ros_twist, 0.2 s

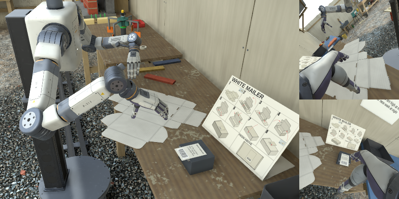R 446 -445 278, 6 21 -98, 100 4 7, 96, tips 15 -12 123, 21 106 124, 4 106 125, -13 107 122, -28 104 102. L 380 187 134, -2 -23 -97, 9 97 -23, 96, tips 15 12 123, 21 -106 124, 4 -106 125, -13 -107 122, -28 -104 102. Base. Camera 386 -1334 883, 6 85 -52, 100 -6 1

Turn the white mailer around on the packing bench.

right_twist: {linear: {x: 0.155, y: 0.144, z: -0.156}, angular: {x: 0.09, y: -0.08, z: 0.25}}
right_gripper: {position: 0.096}
right_thumb: {thumb_x: 0.000, thumb_y: 0.000, thumb_z: 0.000}
right_index: {index_x: 0.000, index_y: 0.000, index_z: 0.000}
right_middle: {middle_x: 0.000, middle_y: 0.000, middle_z: 0.000}
right_ring: {ring_x: 0.000, ring_y: 0.000, ring_z: 0.000}
right_little: {little_x: 0.000, little_y: 0.000, little_z: 0.000}
left_twist: {linear: {x: 0.000, y: 0.000, z: 0.000}, angular: {x: 0.00, y: 0.00, z: 0.00}}
left_gripper: {position: 0.096}
left_thumb: {thumb_x: 0.000, thumb_y: 0.000, thumb_z: 0.000}
left_index: {index_x: 0.000, index_y: 0.000, index_z: 0.000}
left_middle: {middle_x: 0.000, middle_y: 0.000, middle_z: 0.000}
left_ring: {ring_x: 0.000, ring_y: 0.000, ring_z: 0.000}
left_little: {little_x: 0.000, little_y: 0.000, little_z: 0.000}
cmd_vel: {linear: {x: 0.000, y: 0.000}, angular: {z: 0.00}}
